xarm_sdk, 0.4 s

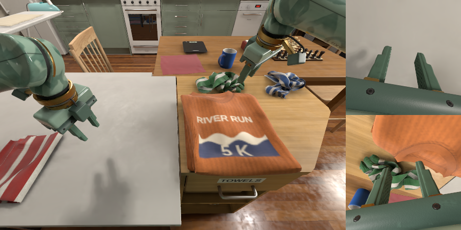R 666 -245 925, 28 0 -96, -57 81 -16, 39. L 491 239 855, 10 1 -100, 93 -35 9, 39. Base. Head 0 46. Camera 246 0 1169, 70 0 -72, 0 -100 0
right.set_servo_cartesian([665.6, -244.7, 925.1, -170.3, 12.9, -142.8])
right.set_gripper_position(303)
left.set_servo_cartesian([491.3, 239.1, 855.5, 174.9, -2.3, 69.5])
left.set_gripper_position(300)
base.move(0.0, 0.0, 0.0)
head.move(0.1, 45.8)

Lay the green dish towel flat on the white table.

right.set_servo_cartesian([681.9, -235.6, 924.1, -165.6, 12.3, -128.4])
left.set_servo_cartesian([491.3, 239.1, 855.1, 174.9, -2.3, 69.5])
base.move(-0.1, -0.1, 0.0)
